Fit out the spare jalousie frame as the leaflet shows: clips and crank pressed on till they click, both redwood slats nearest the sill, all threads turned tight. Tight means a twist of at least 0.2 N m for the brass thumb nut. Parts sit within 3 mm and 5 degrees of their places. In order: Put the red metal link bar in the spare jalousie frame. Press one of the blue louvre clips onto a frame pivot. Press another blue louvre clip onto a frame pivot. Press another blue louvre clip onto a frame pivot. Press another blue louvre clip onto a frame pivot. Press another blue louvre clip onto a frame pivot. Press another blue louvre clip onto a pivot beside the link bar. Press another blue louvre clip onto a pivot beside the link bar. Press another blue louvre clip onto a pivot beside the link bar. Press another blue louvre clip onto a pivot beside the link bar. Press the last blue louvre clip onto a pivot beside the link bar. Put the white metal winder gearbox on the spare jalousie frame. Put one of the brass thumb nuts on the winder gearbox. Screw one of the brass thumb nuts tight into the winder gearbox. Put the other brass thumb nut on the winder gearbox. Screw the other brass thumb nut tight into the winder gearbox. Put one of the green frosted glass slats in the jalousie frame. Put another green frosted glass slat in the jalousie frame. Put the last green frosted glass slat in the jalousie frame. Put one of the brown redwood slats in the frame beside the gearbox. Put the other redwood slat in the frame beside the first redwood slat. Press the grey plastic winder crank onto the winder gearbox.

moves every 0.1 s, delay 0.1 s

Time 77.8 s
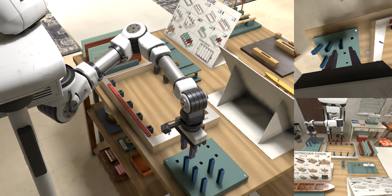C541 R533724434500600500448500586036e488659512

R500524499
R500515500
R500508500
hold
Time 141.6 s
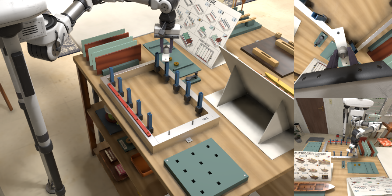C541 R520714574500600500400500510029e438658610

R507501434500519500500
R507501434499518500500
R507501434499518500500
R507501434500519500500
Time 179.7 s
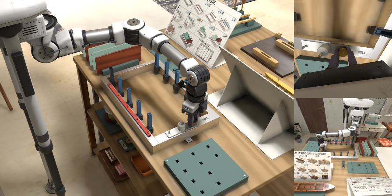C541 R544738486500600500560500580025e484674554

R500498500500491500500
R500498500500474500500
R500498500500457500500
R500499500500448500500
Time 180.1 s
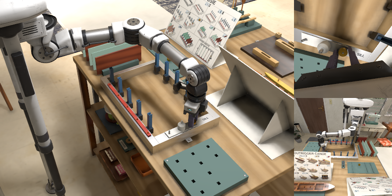C541 R544737486500600499537500593035e484674554

R500501500500447500500
R500501500500447500500
R500500500500447500500
R500500500500446500500
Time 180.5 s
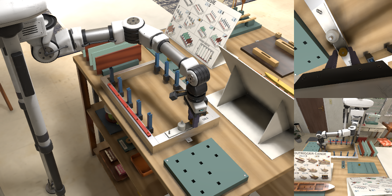C541 R544737486501600500462500592035e484673553

R500500500499446500500
R500500500499447500500
R500500500500447501500
R500500500500446501500
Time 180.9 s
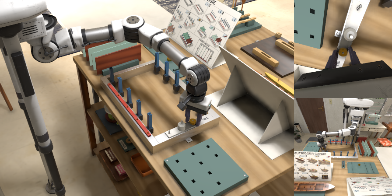C541 R544737486500600499408501539035e484672553

R500500500500446500500
R500500500500447500500
R500500500499447500500
R500500500499446500500
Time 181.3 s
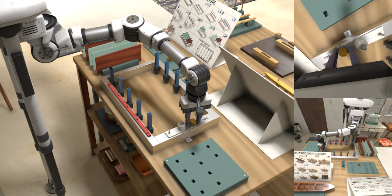C541 R544737486500600499407500462035e484670553

R500500500500446500500
R500500500500447500500
R500500500500447500500
R500500500500447500500
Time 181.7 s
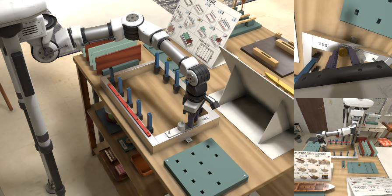C541 R544737486501600499461499408035e484669553

R500500500500446500500
R500500500500446500500
R500500500500447500500
R500500500499447500500
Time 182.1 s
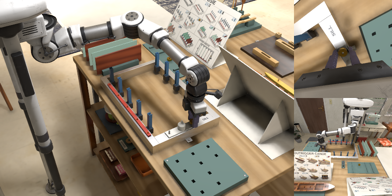C541 R544737486501600499537499407035e484666552

R500500500499446500500
R500500501500446501500
R500500500500447501500
R500500500500447500500
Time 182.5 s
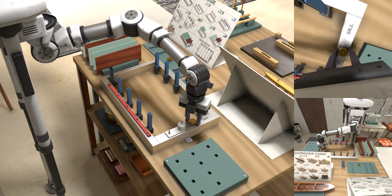C541 R544737486501600499592499461035e484664552

R500499500500449500465
R500500500500459500500
R500500500500471500500
R500500500500484500500
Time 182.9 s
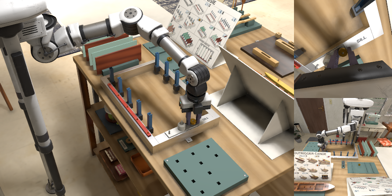C541 R544737486501600500597499525025e483661551

R500500500
hold
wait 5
R500501500
hold
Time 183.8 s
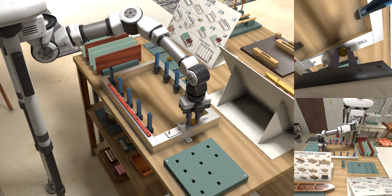C541 R544737486501600500594499534024e483661550

hold
R500501500500522500500
R500501500500544500500
R500501500500553500500
R500501500500554500500
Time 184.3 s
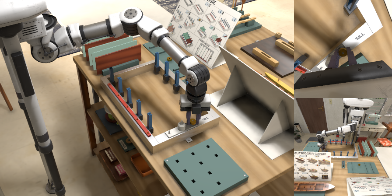C541 R544737486501600499600499494024e483662551

R500501500500554500500
R500501500500554500500
R500501500500553500500
R500501500500553500500
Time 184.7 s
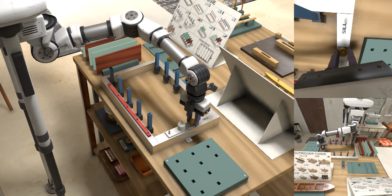C541 R544737486501600499566499425024e484665552

R500501500500554499500
R500501500500554499500
R500501500500554500500
R500501500500553500500
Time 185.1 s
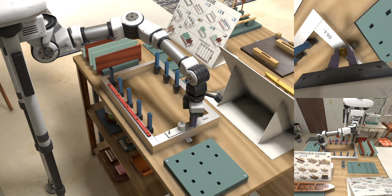C541 R544737486501600499494499400024e484667553

R500501500500553500500
R500501500500554500500
R500501500500554500500
R500501500500554500500
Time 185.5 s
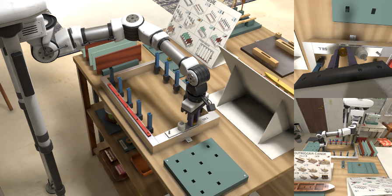C541 R544737486500600499426499433024e484669553

R500501500500554500500
R500501500500553499500
R500501500500553499500
R500501500500554500500
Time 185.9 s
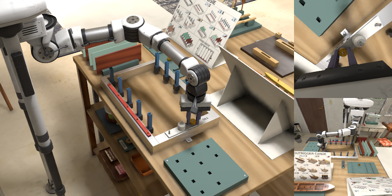C541 R544738486500600499400500505024e484671553

R500501500501554500500
R500501500501554499500
R500501500500554500500
R500501500500553500500
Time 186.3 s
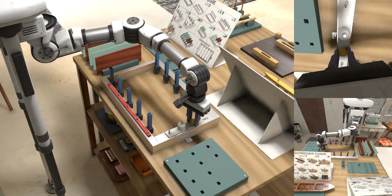C541 R544738486500600500433500574024e484672553

R500501500500553500500
R500501500500554500500
R500501500500554500500
R501501500500550499500
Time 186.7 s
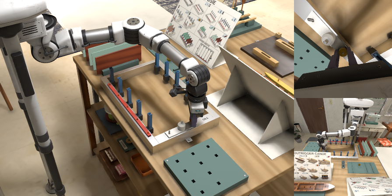C541 R544738486500600500505500600024e484674553

R501500500500532499500
hold
hold
hold
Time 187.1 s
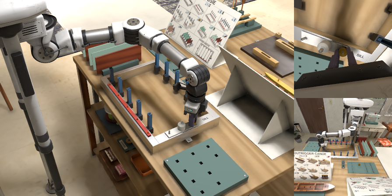C541 R544738486500600499541500591023e484674554

R500500500500498500511
R500500500500492500500
R500500500500475500500
R500500500500459500500
R500500499500451500500
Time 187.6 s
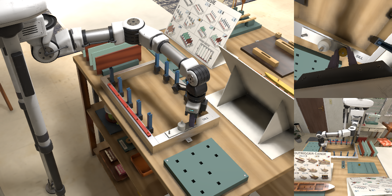C541 R544738486500600500526500597031e484674554

R500500499500450500500
R501500500500450500500
R500500501500450500500
R500500500499450500500
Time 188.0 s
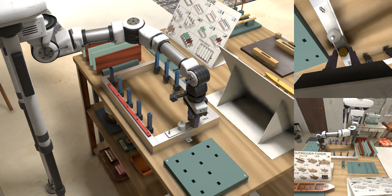C541 R544738486500600500456500590034e484673553

R500500500499450500500
R500500500500450501500
R500500500500450501500
R500500500500450500500
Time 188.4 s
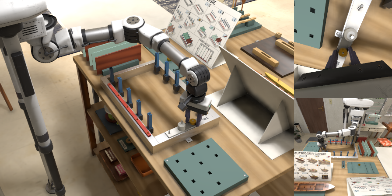C541 R544738486500600499407500537034e484672553

R500500500500450500500
R500500500500450500500
R500500500500451500492
R500500500500460500500
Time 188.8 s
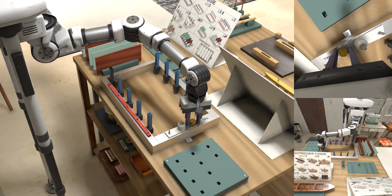C541 R544738486500600499406500466034e484671553

R500500500500472500500
R500500500500485500500
R500500500500495500492
R500500500500500500492
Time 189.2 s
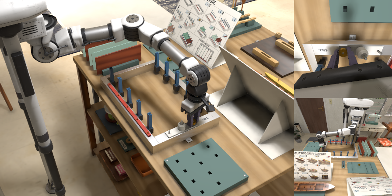C541 R544738486500600499429500429026e484669553

hold
R500500500500500500492
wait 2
R500500500500522500500
R500500500500545500500
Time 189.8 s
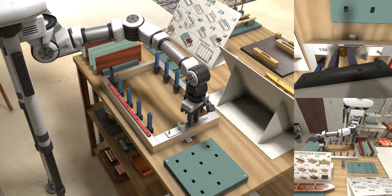C541 R544738486500600499430500429025e484669553

R500500500500555500500
R500500500500555500500
R500500500500555500500
R500500500500553500500
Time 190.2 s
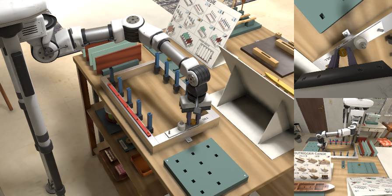C541 R544738486500600499400500492023e484671553

R500500500500484500492
hold
hold
hold
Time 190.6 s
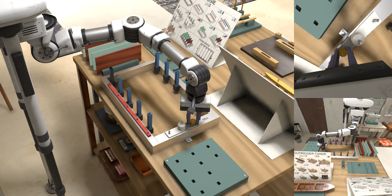C541 R544738486500600500400500501024e484671553

hold
R500500500500503500492
R500500500500506500500
R500500500500506500500
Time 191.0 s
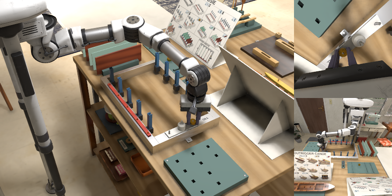C541 R544738486500600500400500500023e484671553

R500500500500506500500
hold
hold
R500500500500502500513
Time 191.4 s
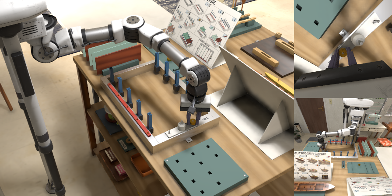C541 R544738486500600499400500505023e484671553

hold
hold
hold
hold
hold
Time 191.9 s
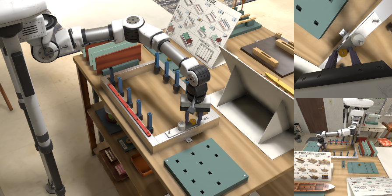C541 R544738486500600499400500506036e484671553

R500498500
R500485501
R500469503
R499457514500499500500
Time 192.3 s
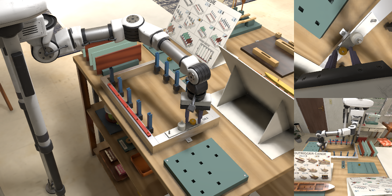C541 R544734486500600499400500506036e484670553

R497455528500497500503
R495467546500496500500
R493484557500496500500
R493495563500495501500
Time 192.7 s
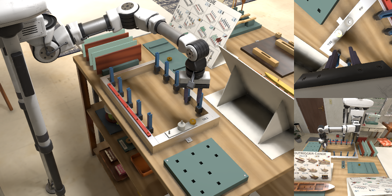C541 R542718501500600500400500502037e480661562

R492499563500495501500
R492500563500495500500
R492500563500495500503
R493500564500495501500
